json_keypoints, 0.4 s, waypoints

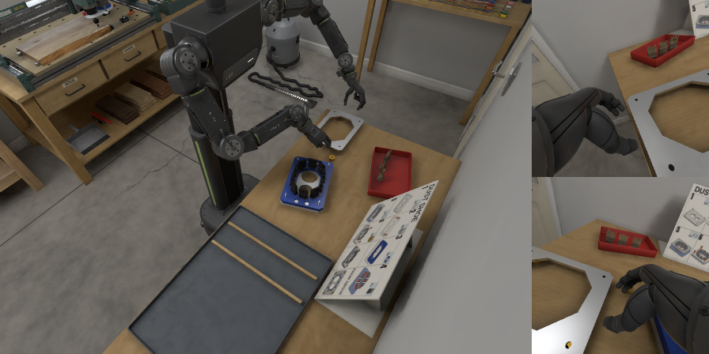R 407 140 906, 1 42 -91, 99 -11 -4, 50, tips 12 8 104, 20 70 105, 5 71 105, -8 33 55, -18 33 50. L 405 421 907, 1 -42 -91, -99 -11 5, 50, tips 13 -8 105, 20 -71 105, 5 -71 105, -8 -34 55, -18 -33 50. Base. Camera 831 -752 1873, -40 48 -78, 80 59 -5
{"right": {"points": [406.5, 90.0, 1015.2, 372.5, 143.7, 907.6, 442.1, 136.1, 904.6], "thumb": [12.2, 7.8, 104.1], "index": [20.4, 70.2, 105.4], "middle": [5.3, 70.7, 105.2], "ring": [-8.3, 33.4, 55.0], "little": [-17.9, 32.6, 49.8]}, "left": {"points": [404.6, 471.5, 1015.5, 370.6, 417.1, 908.2, 440.2, 425.1, 905.0], "thumb": [12.9, -8.0, 104.6], "index": [20.2, -70.9, 105.5], "middle": [5.3, -70.6, 105.3], "ring": [-8.3, -34.2, 55.2], "little": [-18.1, -32.9, 49.8]}, "base": [0.0, 0.0, 0.000]}

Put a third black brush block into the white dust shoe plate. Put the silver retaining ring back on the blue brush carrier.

{"right": {"points": [406.4, 91.3, 993.1, 373.2, 145.4, 885.5, 442.6, 137.9, 882.9], "thumb": [12.3, 7.7, 104.1], "index": [20.3, 70.3, 105.4], "middle": [5.3, 70.9, 105.2], "ring": [-8.3, 33.4, 54.8], "little": [-17.6, 32.6, 49.3]}, "left": {"points": [404.5, 470.5, 993.3, 370.6, 416.1, 886.0, 440.0, 424.1, 882.8], "index": [20.3, -71.0, 105.5], "middle": [5.3, -71.0, 105.4], "ring": [-8.3, -34.2, 55.3], "little": [-17.9, -33.0, 49.8]}, "base": [-0.1, 0.0, 0.000]}
